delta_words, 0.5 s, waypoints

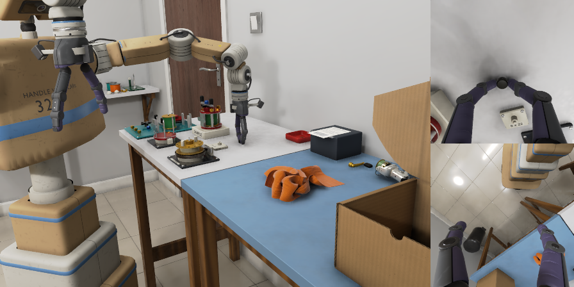R -271 153 751, 0 100 0, 30 0 95, 126, tips 0 -74 146, 0 74 147. L 75 400 1370, 0 100 1, 21 1 -98, 18, tips 0 18 146, 0 -17 147. Base. Camera 1236, -2 29 96, 100 5 0

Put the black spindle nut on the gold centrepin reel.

R right 0 tipaway 0 L left 5 up 28 near 1 ccw 15 close 17t500485494i500522490
